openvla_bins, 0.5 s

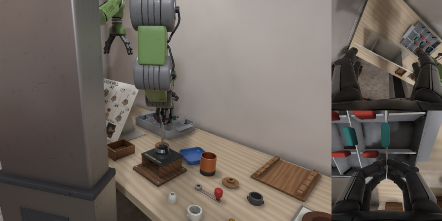R -8 64 1165, -6 94 34, 68 29 -67, 0, tips 18 -6 145, 18 6 145, -18 6 145, -18 -6 145. L -276 -340 1270, -2 96 30, 97 9 -22, 126, tips 18 74 147, 18 -74 147, -18 -74 147, -18 74 147. Base. Camera 475, 2 -95 -30

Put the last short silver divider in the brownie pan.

128 137 131 128 128 128 0 128 128 128 128 128 128 128 128 128 128 128 128 128 128 128 128 128 128 255 128 128 128 128 128 128 128 128 128 128 128 128 128 128 128
